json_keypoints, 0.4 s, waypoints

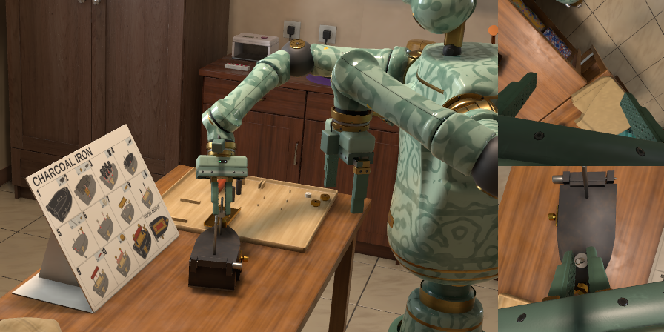R 532 -18 912, -7 48 -87, 99 17 2, 16. L 315 363 1117, 0 -1 -100, -30 96 -1, 110. Base. Camera 499 1714 1635, -1 -94 -33, -100 -1 6
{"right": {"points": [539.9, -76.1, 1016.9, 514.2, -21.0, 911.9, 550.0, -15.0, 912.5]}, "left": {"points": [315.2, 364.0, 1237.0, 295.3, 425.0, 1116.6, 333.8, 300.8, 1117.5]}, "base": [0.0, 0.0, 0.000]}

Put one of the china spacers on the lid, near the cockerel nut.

{"right": {"points": [539.9, -76.7, 983.4, 518.5, -20.9, 878.4, 546.2, -16.3, 879.0]}, "left": {"points": [315.1, 363.9, 1237.1, 295.3, 424.9, 1116.6, 333.8, 300.7, 1117.5]}, "base": [0.1, 0.0, 0.000]}
